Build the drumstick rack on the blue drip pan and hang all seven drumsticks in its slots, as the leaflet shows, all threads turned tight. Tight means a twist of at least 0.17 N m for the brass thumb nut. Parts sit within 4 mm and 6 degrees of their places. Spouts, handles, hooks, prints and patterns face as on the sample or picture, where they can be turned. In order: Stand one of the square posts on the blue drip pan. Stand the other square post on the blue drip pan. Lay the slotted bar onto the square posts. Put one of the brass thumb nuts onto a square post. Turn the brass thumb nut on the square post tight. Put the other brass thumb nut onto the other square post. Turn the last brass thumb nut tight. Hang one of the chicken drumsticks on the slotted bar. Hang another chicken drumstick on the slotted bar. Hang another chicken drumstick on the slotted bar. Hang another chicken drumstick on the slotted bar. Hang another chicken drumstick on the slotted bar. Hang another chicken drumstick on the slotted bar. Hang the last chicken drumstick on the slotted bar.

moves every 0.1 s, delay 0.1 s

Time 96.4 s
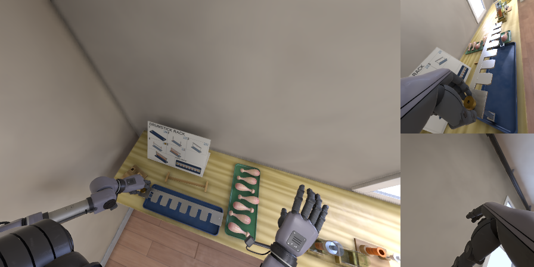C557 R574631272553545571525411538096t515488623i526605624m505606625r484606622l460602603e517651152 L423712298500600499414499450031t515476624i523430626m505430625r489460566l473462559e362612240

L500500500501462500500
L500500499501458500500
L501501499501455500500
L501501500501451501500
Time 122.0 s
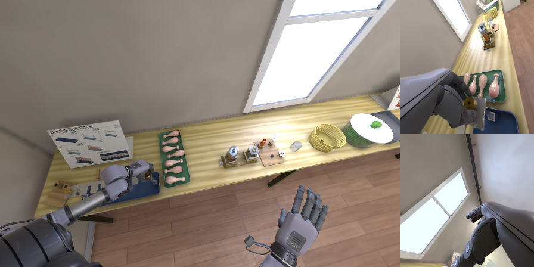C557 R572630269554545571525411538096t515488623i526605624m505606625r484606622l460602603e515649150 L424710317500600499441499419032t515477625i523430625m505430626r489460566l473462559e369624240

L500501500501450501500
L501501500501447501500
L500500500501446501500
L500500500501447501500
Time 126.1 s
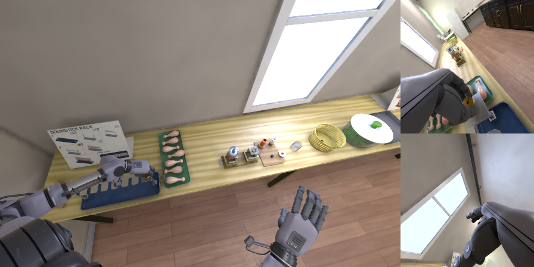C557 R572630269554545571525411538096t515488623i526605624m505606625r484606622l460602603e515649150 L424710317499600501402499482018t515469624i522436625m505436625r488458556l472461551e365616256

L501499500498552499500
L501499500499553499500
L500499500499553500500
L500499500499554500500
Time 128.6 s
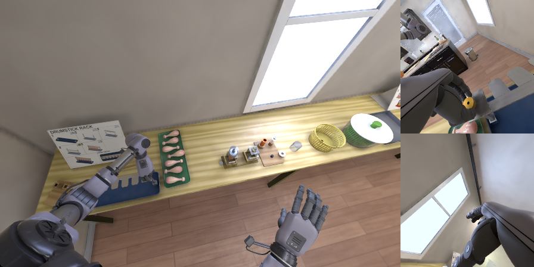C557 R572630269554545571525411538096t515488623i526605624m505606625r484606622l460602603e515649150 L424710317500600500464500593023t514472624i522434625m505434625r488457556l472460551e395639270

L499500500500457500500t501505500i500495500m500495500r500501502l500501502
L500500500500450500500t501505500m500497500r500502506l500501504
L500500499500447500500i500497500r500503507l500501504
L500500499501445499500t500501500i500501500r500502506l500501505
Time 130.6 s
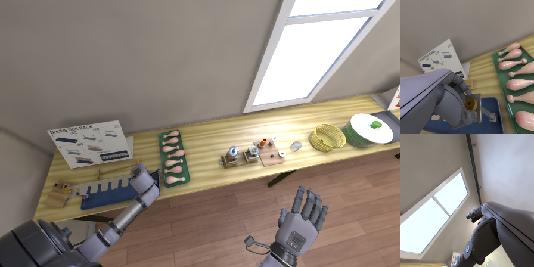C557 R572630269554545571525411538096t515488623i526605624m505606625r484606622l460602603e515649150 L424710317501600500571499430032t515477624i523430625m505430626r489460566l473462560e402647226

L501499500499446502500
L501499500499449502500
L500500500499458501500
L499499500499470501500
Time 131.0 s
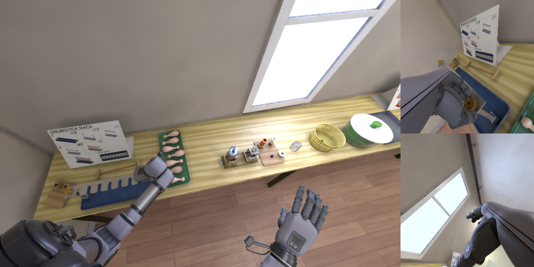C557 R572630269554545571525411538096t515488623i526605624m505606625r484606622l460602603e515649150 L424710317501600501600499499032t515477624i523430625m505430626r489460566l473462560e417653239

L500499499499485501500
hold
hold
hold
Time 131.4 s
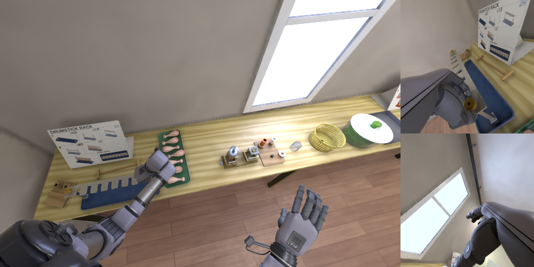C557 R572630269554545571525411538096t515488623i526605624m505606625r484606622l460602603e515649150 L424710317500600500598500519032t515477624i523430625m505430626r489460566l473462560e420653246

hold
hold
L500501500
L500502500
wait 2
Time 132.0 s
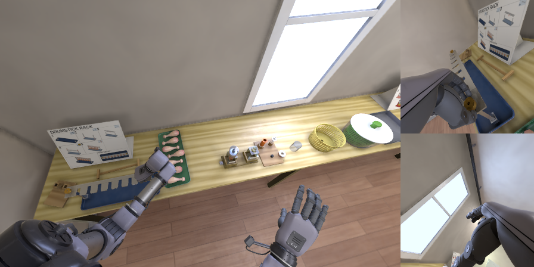C557 R572630269554545571525411538096t515488623i526605624m505606625r484606622l460602603e515649150 L424710317500600500598500518032t515477624i523430625m505430626r489460566l473462560e420653246

Li500501500m500502500
Lt500496500i500504500m500505500
L501500500500502500500i500505500m500506500
Lt500496500i500505500m500506500
L500500500500502500500t500496500i500505500m500504500
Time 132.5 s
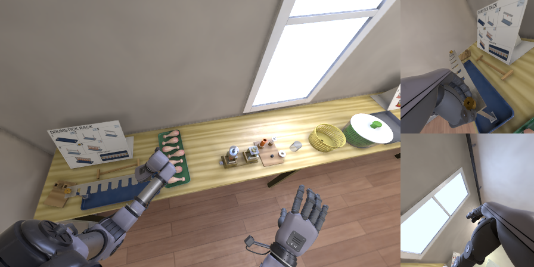C557 R572630269554545571525411538096t515488623i526605624m505606625r484606622l460602603e515649150 L424710317500600500599500517024t515474624i522434625m505435626r489460566l473462560e420653246

L500499500500506500500t500498500i500501500m500502499
L500500500500512500500t501484495i499507497m500508496r500500499l500500498
L500501500500522500500t503471489i499513495m500514493r500500497
L500500500500533500500t503467486i499516494m500516492l500500497
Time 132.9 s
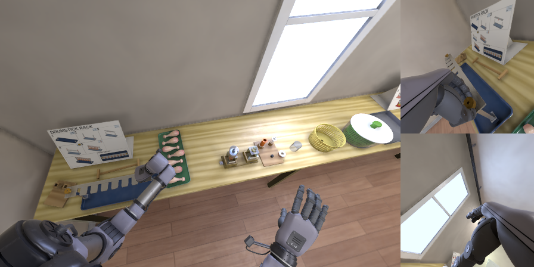C557 R572630269554545571525411538096t515488623i526605624m505606625r484606622l460602603e515649150 L424710317500600500600500503020t515472624i522436625m505437625r489460565l473462559e420653244

L500500500500542499500t503469487r500500497
L499499500500548499500t503468486i499516494m500517492r500500497l500500498
L499499500501553500500l500500498
L500500499501554500500r500500497l500500498
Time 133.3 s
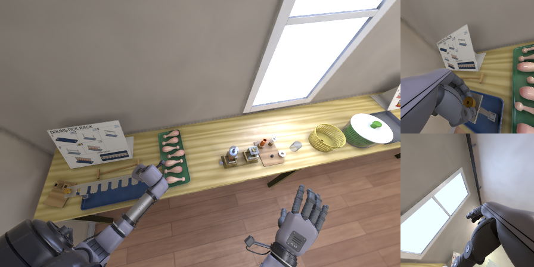C557 R572630269554545571525411538096t515488623i526605624m505606625r484606622l460602603e515649150 L424710317500600499581499442018t516470624i522437625m505437625r489460561l473462556e412651231

L500499500501554499500
L499499500501553499500r500499497l500499498
L499499500500553499500
L500499500500553499500t502469487r500499498l500499498
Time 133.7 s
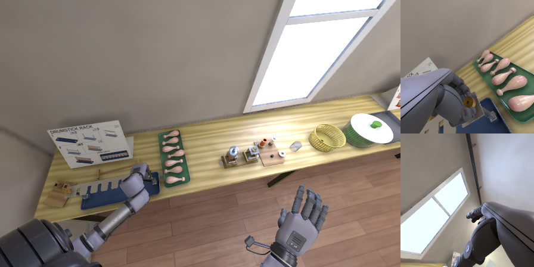C557 R572630269554545571525411538096t515488623i526605624m505606625r484606622l460602603e515649150 L424710317499600500514500401018t516470624i522437625m505437625r488460558l473462554e392642224

L500499500500551499500
L500499500500548499500
L499499500500544499500t502470487i499515495m500516492r500498499l500499499
L499499500499541499500
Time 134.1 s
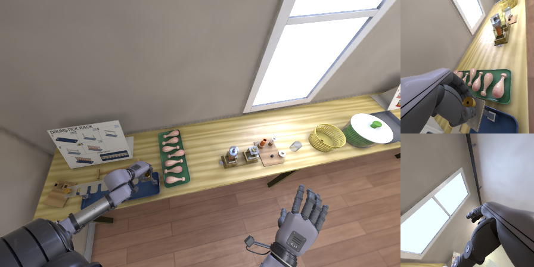C557 R572630269554545571525411538096t515488623i526605624m505606625r484606622l460602603e515649150 L424710317499600500443500418018t515470624i522437625m505437625r488459557l473461552e373628234

L499500500499540499500t502471488i499514495m500516493l500499499
L499500501499539499500
L499499500499540500500
L500499500499543500500
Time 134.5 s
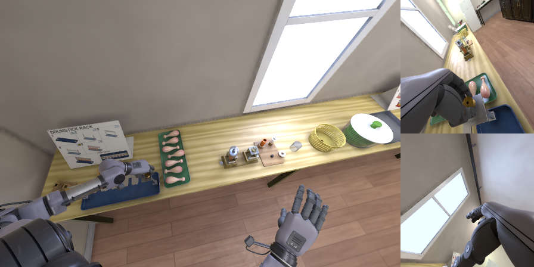C557 R572630269554545571525411538096t515488623i526605624m505606625r484606622l460602603e515649150 L424711317499600500407499464018t515470624i522437625m505437625r488457556l472460551e365618251

L501499500499547499500
L501499500499552499500
L501499500499553499500
L500499500499553500500
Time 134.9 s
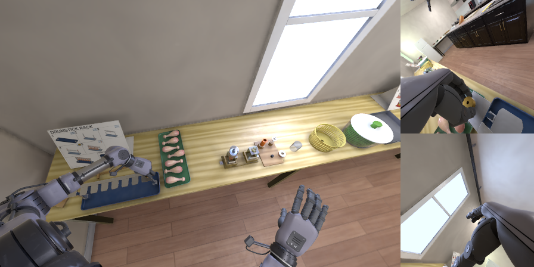C557 R572630269554545571525411538096t515488623i526605624m505606625r484606622l460602603e515649150 L424711317500600501406500535018t515470624i522437625m505437625r488457556l472460551e371621263

L500499500499552501500
L500499500499551501500t503472489m500516493
L501498501499542501500
L501498500499531501500
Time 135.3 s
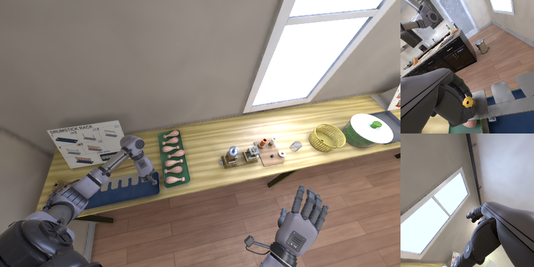C557 R572630269554545571525411538096t515488623i526605624m505606625r484606622l460602603e514649150 L424711317501600501456500590018t515470624i522437625m505437625r488457556l472460551e389635269

L500498500499517501500
hold
Lt502477492i499511497m500513494
Lt501482494i499508498m500511495
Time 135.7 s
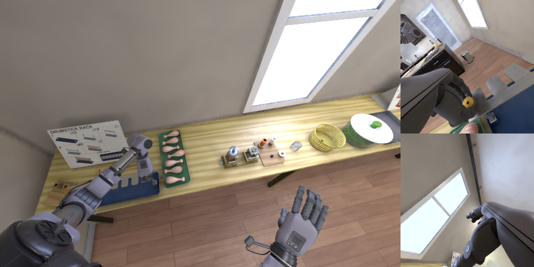C557 R572630269554545571525411538096t515488623i526605624m505606625r484606622l460602603e515649150 L424710317500600500476500597019t515470624i522437625m505437625r488457556l472460551e398640270

hold
hold
Lt501480493i499509497
L500498501t502479493i499510497m500512495
Lt502478492
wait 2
L500499501500499500500t501486496i500507498m500508497
L500499501500498500500t500497499i500502499m500502499
L500499500500495500500t500501500i500499500m500499500
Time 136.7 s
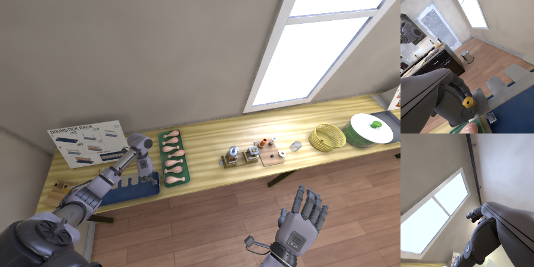C557 R572630269554545571525411538096t515488623i526605624m505606625r484606622l460602603e515649150 L424710317500600499475500597019t515471624i522436625m505436625r488457556l472460551e398640270

L500499500500490500500
L499499500500478500500t501500500i500499500m500499500
L499500500500466500500i500499500
L499500500500456500500t500503500i500496500m500496500
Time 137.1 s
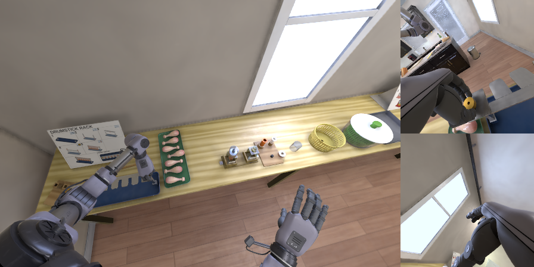C557 R572630269554545571525411538096t515488623i526605624m505606625r484606622l460602603e515649150 L424710317500600500458500591023t515473624i522435625m505435626r488457556l472460551e393637270

L500500499500450499500t500504500i500495500
L500500499501448499500
L500500500501446500500t500501500i500499500m500498500r500502504l500501504
L499500500500449500500r500501505
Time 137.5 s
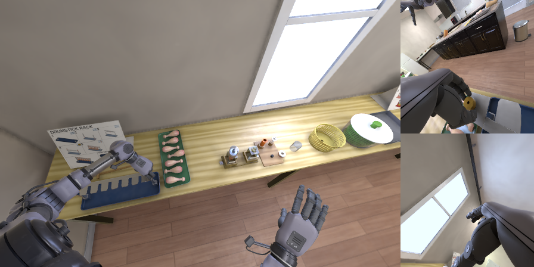C557 R572630269554545571525411538096t515488623i526605624m505606625r484606622l460602603e515649150 L424710317499600500408499540031t515476624i523430625m505431626r488457556l472460551e374624265

L499501499500451499500r500501505l500501505
L500501499501454499500r500501506l500501504
L501500499501457500500l500501504
L501500500501460500500r500501504
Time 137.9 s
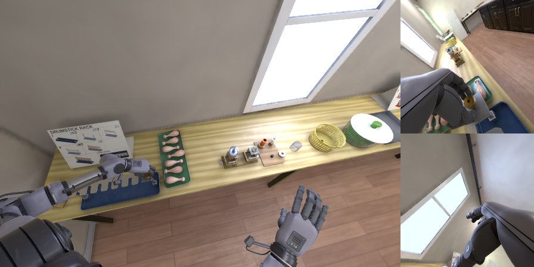C557 R572630269554545571525411538096t515488623i526605624m505606625r484606622l460602603e515649150 L424710317499600499405499468031t515476624i523430625m505430626r489459562l473461557e365616255

L501500500501460500500
L500500499502460500500
L500501499501457500500
L500501500501452501500
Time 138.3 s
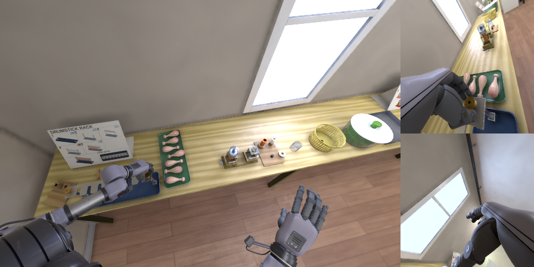C557 R572630269554545571525411538096t515488623i526605624m505606625r484606622l460602603e515649150 L424710317500600499440499420031t515476624i523430625m505430626r489460566l473462559e369625238

L500500501501449501500
L500500500501446501500
L500501500500446501500
L501501500500446501500
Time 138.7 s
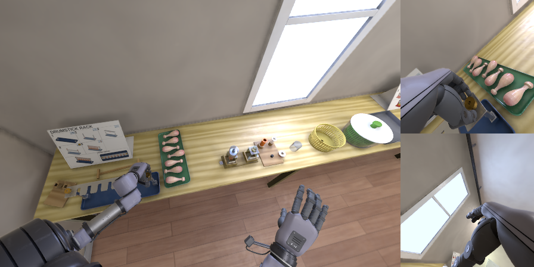C558 R572630269554545571525411538096t515488623i526605624m505606625r484606622l460602603e515649150 L424710317501600499510499401031t515476624i523430625m505430626r489460566l473462559e386638226

L501500500500445502500
L500500499500446502500
L500500499499447501500
L500500500499447501500
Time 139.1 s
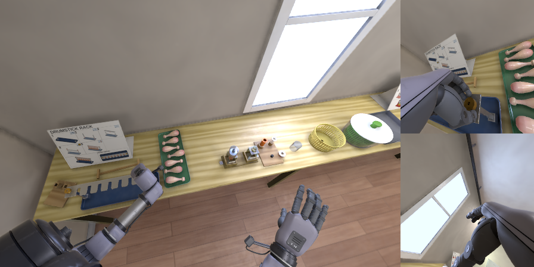C557 R572630269554545571525411538096t515488623i526605624m505606625r484606622l460602603e515649150 L424710317501600500585499447031t515476624i523430625m505430626r489460566l473462559e412651232

L501499500499450502500
L501499499499458502500
L500499499499470501500
L499500500499486500500
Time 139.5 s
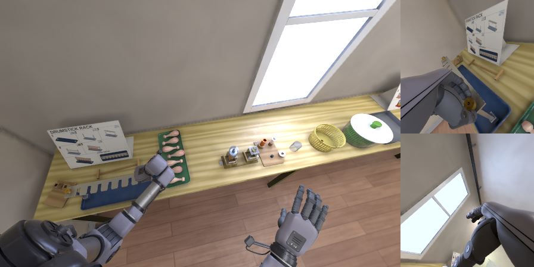C557 R572630269554545571525411538096t515488623i526605624m505606625r484606622l460602603e515649150 L424710317500600501600499506031t515476624i523430625m505430626r489460566l473462559e419653243

hold
L500500499
hold
Lt500498500i500502500m500504499
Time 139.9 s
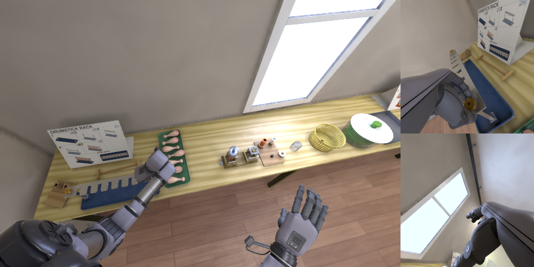C557 R572630269554545571525411538096t515488623i526605624m505606625r484606622l460602603e515649150 L424710317500600500598499519031t515476624i523430625m505430626r489460566l473462559e420653246

L501502499499501501500t500496500i500504500m500506499
L501502499499502501500i500504500
L501501499500503500500t500501500i500504500m500505500
L500500500500505500500i500504500m500504500
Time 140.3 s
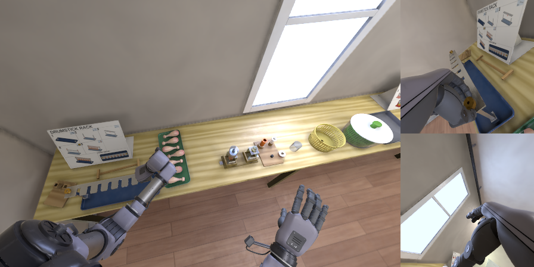C557 R572630269554545571525411538096t515488623i526605624m505606625r484606622l460602603e515649150 L424710317500600499599500517024t515474624i522434625m505435625r489460566l473462559e420653246

L500500500500509500500t500496499i500502499m500501499
L500500500500517500500t501480495i499507498m500506497r500500498l500500499
L500500500500528500500t503468489i499514495m500512494r500500497l500500497
L500500500500539500500t504466486i499517494m500515493
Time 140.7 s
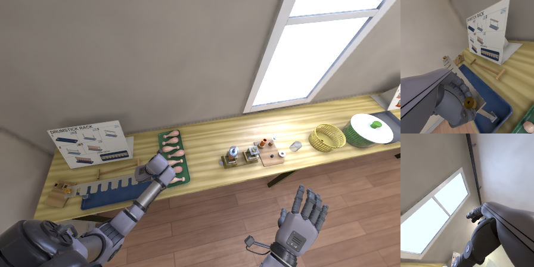C557 R572630269554545571525411538096t515488623i526605624m505606625r484606622l460602603e515649150 L424710317500600499600500496020t515471624i522436625m505438624r489460565l473462559e420653242

L499500500500546499500i498519493m500515493r500500497
L499500500500551499500i498520493m500515493r500500497l500500498
L500500500501552499500l500500498
L500500500501553499500r500500497l500500498
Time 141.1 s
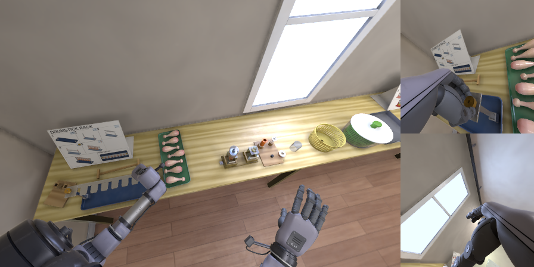C557 R572630269554545571525411538096t515488623i526605624m505606625r484606622l460602603e515649150 L424710317499600499573500432017t515469623i522436625m505439624r489460561l473462555e409650229

L500500499500553499500l500499498
L500500499500552499500
L500500500500554499500t503470487i498519493m500513494r500499498l500499498
L500500500500552498500t503471488l500499498
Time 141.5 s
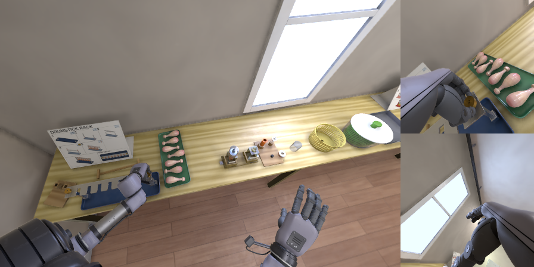C557 R572630269554545571525411538096t515488623i526605624m505606625r484606622l460602603e515649150 L424710317498600499503499400017t515470624i522436625m505439624r489460558l473461553e389640224

L500500500499550498500t503472489i499518494m500512495r500499498
L500500500499548499500t503473489r500499499
L500500500500544499500t503473490i499517494r500499499l500499499
L499500499499541499500t503474490m500511495r500499499
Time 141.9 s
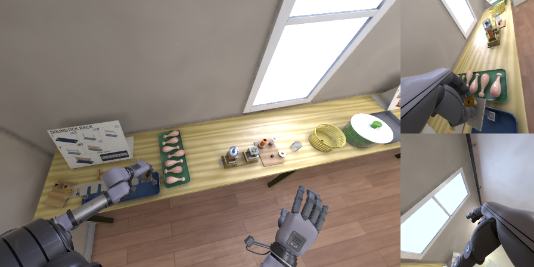C557 R572630269554545571525411538096t515488623i526605624m505606625r484606622l460602603e515649150 L424710317499600500434499425017t515470624i522436625m505439624r488458556l472460551e371626236

L499501499499539500500t503475490
L499501499499540500500t503475491i499516495m500511496
L500500499498541499500
L500500499498545499500t503473489i499517494m500511495
